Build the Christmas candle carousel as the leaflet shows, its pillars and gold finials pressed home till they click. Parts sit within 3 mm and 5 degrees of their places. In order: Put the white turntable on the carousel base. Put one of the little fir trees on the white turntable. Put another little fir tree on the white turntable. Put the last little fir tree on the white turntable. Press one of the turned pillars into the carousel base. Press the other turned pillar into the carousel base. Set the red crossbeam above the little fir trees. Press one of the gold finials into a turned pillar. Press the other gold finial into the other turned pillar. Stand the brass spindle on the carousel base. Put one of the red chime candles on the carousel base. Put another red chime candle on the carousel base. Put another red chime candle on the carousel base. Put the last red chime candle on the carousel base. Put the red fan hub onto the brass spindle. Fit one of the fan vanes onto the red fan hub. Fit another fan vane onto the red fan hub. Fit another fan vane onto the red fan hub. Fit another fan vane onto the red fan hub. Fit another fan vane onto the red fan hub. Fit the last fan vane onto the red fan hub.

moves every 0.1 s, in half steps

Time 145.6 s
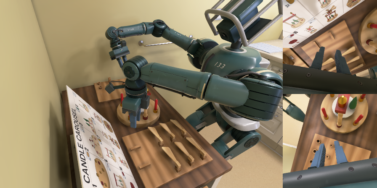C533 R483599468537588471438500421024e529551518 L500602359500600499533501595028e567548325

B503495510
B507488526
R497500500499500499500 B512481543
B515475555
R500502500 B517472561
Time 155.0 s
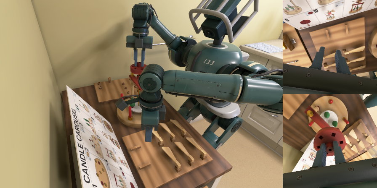C533 R501573425498599485600501492019e507528507 L512602344500600499504501600028e585548331

R500508500e503496500
R500508500
R501510499
R500512500
R500510500
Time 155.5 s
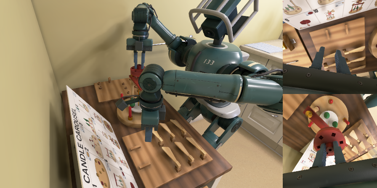C533 R501576425498599485600501492019e507528507 L512602344500600499504501600028e585548331

R500510500
R500510500
R499510501
R500510500
R500508500
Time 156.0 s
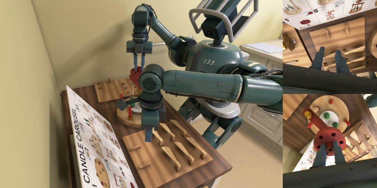C533 R501579425498599485600501492019e506529508 L512602344500600499504501600028e585548331

R500504500
hold
hold
R500502500500500500511 L505490509500506500500
R500498500 L512484516500514500497
R501480504 L517496525499524499500
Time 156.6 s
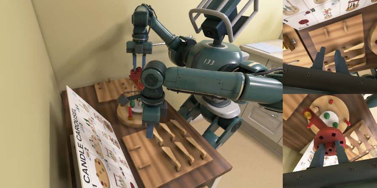C533 R501579425498599485600500492030e506529508 L513600346500600499511501599025e586547331

R498460507 L520514531500532497500
R483452520501500499500 L522526534500536497500
R464454532503500500500 L522532534500538497500
R442464547506500500500 L520534534500538497500
R426476558507500499500e499508523 L520534531500538497500
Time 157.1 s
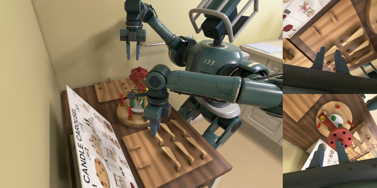C533 R492567434499599488600500492030e507529511 L519608355502600498544500590025e587549329

R416488565507500499500e496512522 L520536528499538499500
R415494564508500500500e491516517 L518536529499538499500
R412498563508500500500e488516511 L518538529500538497500
R412502563508500500500e488516505 L517538528500538497500
R413506565508500500500e487518501 L517540525499538499500
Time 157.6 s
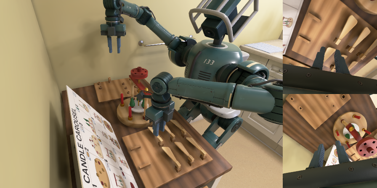C533 R468566451500600495600500492030e505533515 L524618363503600496573500568025e586553328

R415508564508500500500e488516495 L517540525499538499500
R421516558508500500500 L513540521499536499500
R431524549 L512540516499532499500
R450530534506500500500 L509538510500522500500
R474528518 L507534507500514500500e496508498
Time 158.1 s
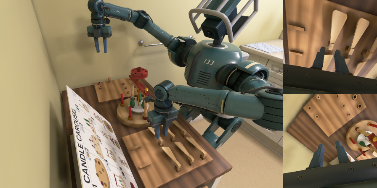C533 R450572464501600500600499492030e501538514 L527629368503600495589500545025e584557328

R490518507 L503520503
hold
L500500500
hold
L501502499
L501514499
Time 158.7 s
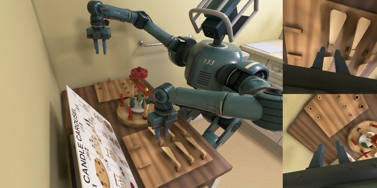C533 R450573464500600501600500492030e501539514 L527631368503600494590500544025e584557328

L503528497
L503532497
L501528499
L500516500
hold
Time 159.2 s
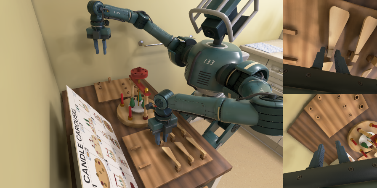C533 R450573464500600501600500492030e501539514 L528637367503600494590499544025e583560327

hold
L500500500500500500482
hold
hold
hold
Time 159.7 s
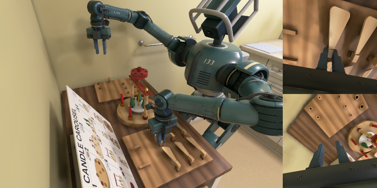C533 R450573464500600501600500492030e501539514 L528637367503600494590500544011e583560327

hold
hold
L500490500
L500474500
L490462498500498500500
L476456495500496500500
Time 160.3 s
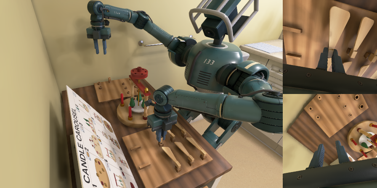C533 R450573464500600501600500492030e501539514 L526631367503600494590500545011e583559327

L459448502501488501500
L445434517501476501500e466466531
L443424535501468501500
L445422547501466501500
L448422555501464501500
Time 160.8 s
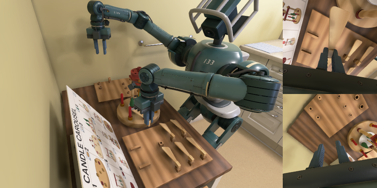C533 R450573464500600501600500492030e501539514 L512612374503600496575500566011e574550336

L451424563501464501500
L454426566501464501500
L458426567501464501500
L460426569501464501500e467460570
L461428570500464503500
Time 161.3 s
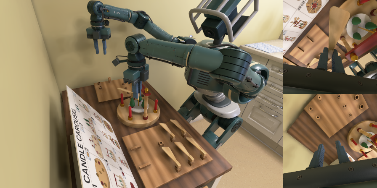C533 R450573464500600501600500492030e501539514 L500592392503600498548500587011e563541352

L461428573500462503500
L464430576503464503500
L468434578503464503500
L475438579500464503500
L486450580499470501500
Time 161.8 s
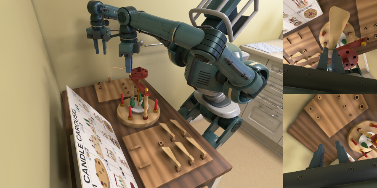C533 R450573464500600501600500492030e501539514 L491573413501600499516501599011e555534376

L503470572500478503500
L513494553501488501500
L517514531500494500500
L512518516500498500500
L507510505
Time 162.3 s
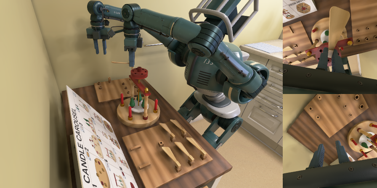C533 R450573464500600501600500492030e501539514 L493574424500600499507501600011e554532383

hold
hold
hold
L499502501
L500506503
L501508504
